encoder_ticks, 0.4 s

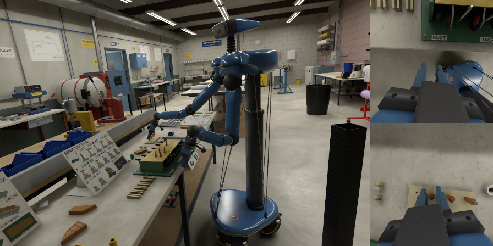R joints 15 41 47 8 -61 -17, 745 -372 821, 47 -1 -88, -2 -100 0, 25. L joints 31 -2 120 17 -106 -50, 424 351 859, 31 -14 -94, -43 -90 0, 26. Torso joints 652. Base. Camera 401 1585 1434, 0 -97 -25, -100 3 -9
2224,2512,2586,2135,1355,1860,25,2404,2024,3415,2243,843,1477,26,652,0,0,2048

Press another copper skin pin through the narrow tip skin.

2223,2512,2586,2135,1355,1860,0,2404,2024,3415,2243,843,1478,26,652,0,0,2048
